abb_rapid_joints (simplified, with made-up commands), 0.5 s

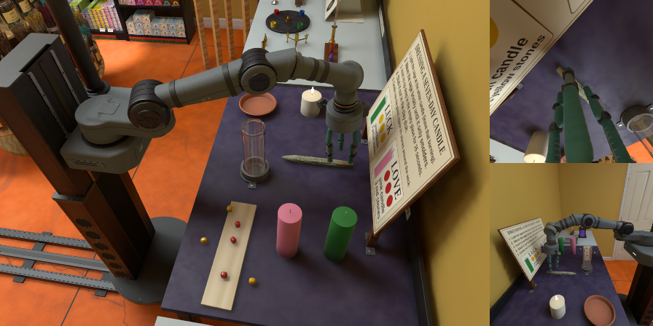R joints 0 -16 68 40 -24 79 -6, 737 137 60, 9 0 -100, 0 -100 0, 56. Torso joints 803. Base. Camera 615 -659 914, -15 64 -76, 98 18 -5
MoveAbsJ [0.4,-15.9,68.3,40.0,-23.7,78.8,-6.2], v10, fine, tool0;
g_MoveTo 56.2;
Set_torso [803.4];
Set_base [0.0,0.0,0.0];

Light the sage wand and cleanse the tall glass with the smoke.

MoveAbsJ [-0.7,-14.4,72.6,37.3,-22.9,76.7,-6.3], v60, fine, tool0;
Set_base [0.1,0.0,0.0];
